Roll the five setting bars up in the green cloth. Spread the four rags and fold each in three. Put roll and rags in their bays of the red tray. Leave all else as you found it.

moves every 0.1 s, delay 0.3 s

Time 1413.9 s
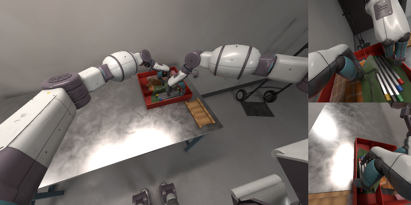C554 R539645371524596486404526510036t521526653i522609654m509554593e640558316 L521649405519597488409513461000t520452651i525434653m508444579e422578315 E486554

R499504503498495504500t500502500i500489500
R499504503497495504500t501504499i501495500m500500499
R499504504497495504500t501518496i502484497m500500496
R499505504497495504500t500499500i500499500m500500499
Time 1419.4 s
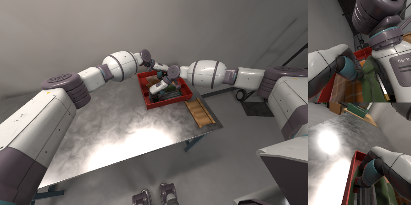C554 R504663369498599488400497491017t521532653i523584655m509554593e622576325 L521649405519597488409513461000t520452651i525434653m508444579e422578315 E486554

Rt500507499i501492498m500500497
Rt501509498i502491498m500499496
Rt501508498i501493498
Rt501509498i501492498m500500496
R501503500t500506499i500495499m500500496
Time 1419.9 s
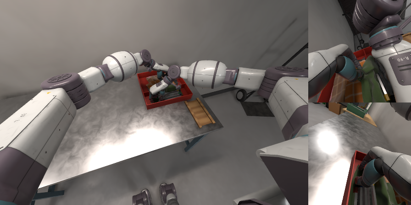C554 R504662369498599488400497492013t521534653i523581654m509554592e622576325 L521649405519597487409513461000t520452651i525434653m508444579e422578315 E486554

Rt500509498i501492498m500500496
Rm500500496
Rt500503500i500498500m500500496
R500501500t500498501i500503502m500500496
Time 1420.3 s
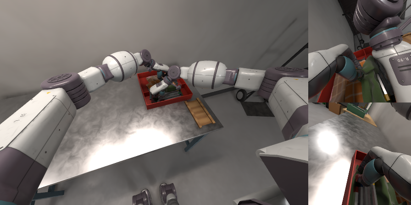C554 R504663369497599488400496492000t523543651i525571652m509554587e622576325 L521649405519597487409513461000t520452651i525434653m508444579e422578315 E486554

Ri499503502m500500499
R501502499t499495502i499506502m500500503
Rt499493502i499507502m500500505
R502502500t499492503i499507502m500501510
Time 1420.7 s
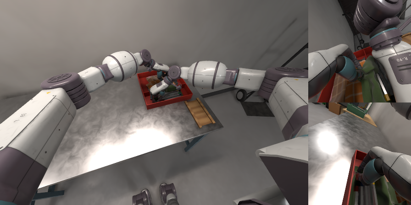C554 R504663369497599488400496492000t522547650i525568651m509554582e622576325 L521649405519597488409513461000t520452651i525434653m508444579e422578315 E486554

R502502500t499494502i499503501m500501509
Rt499494502m500500503
Rm500500502
R501503500t499497501i500498500
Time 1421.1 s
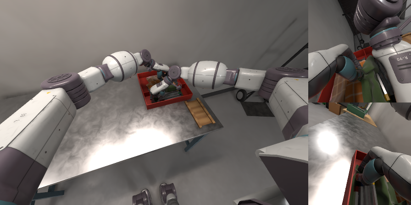C554 R504663369497599488400496492000t522544652i524576655m509554587e623576325 L521649405519597488409513461000t520452651i525434653m508444579e422578315 E486554

R502503500t500501500i501497499
Rt500506499i501492498m500500498
Rt501510497i502489496m500499496
Rt501511497i502489497
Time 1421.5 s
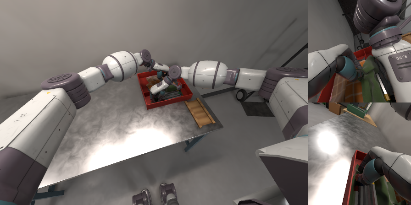C554 R505663369497599488400496492002t522543653i524576655m509554592e623576325 L521649405519597488409513461000t520452651i525434653m508444579e422578315 E486554

R500502500t501512496i502488496m500500496
R501502499t501514495i502486495m500500496
Rt502518493i503483493m500500496
R501502500t502517494i503484494m500500496
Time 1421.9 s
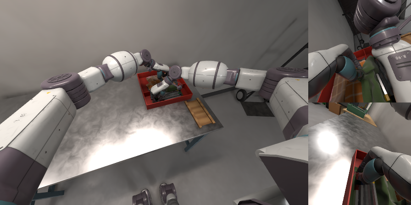C554 R505663369497599488400496492000t522548651i525569653m509553589e623576324 L521649405519597488409513461000t520452651i525434653m508444579e422578315 E486554

Rt502519493i503482493m500500496
R501502500t502520492i503480492m500500496
Rt502523490i504477490m500501497
R501502500t502524490m500501498
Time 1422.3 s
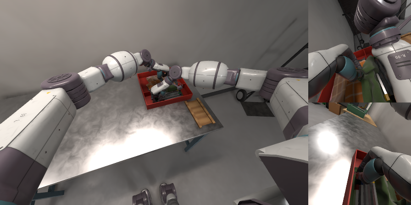C554 R506663369497599488400496492000t523549651i525569653m509553584e623576324 L521649405519597488409513461000t520452651i525434653m508444579e422578315 E486554

R501502500t503525489i505476489m500501498
R502502500t503526488i505475488m500501498
Rt503527488i505474488
hold
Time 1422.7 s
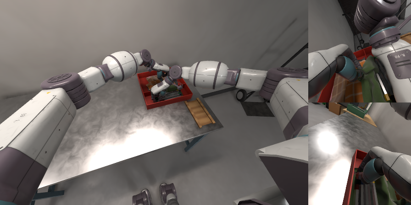C554 R506663369497599488400496492000t522549652i525568653m509555580e624576324 L521649405519597488409513461000t520452651i525434653m508444579e422578315 E486554

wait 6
R501501499
R501499499
R501497499
R500495499
R500494498i505474488
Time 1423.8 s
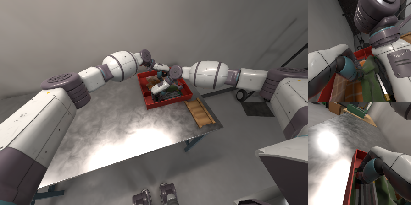C554 R506663369497599488400496492000t522549652i525568653m509555578e624576324 L521649405519597488409513461000t520452651i525434653m508444579e422578315 E486554

R500494498
R500496499t503528488
R500497499
Ri505473487
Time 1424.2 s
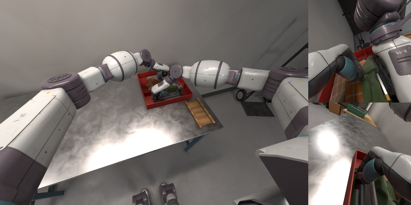C554 R506661368497599488400496492000t522549652i525568653m509555578e625575323 L521648405519597488409513461000t520452651i525434653m508444579e422577315 E486554

hold
R500500500
hold
hold
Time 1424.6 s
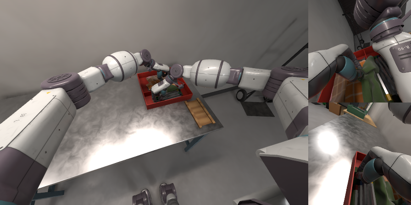C554 R506660368497599488400496492000t522549652i525568654m509555578e625575323 L521649405519597487409513461000t520452651i525434653m508444579e422578315 E486554

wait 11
R500499499499499499500
R499499498498498499500
R499498498498497499500 L499500499
R499498497497497499500e494497505
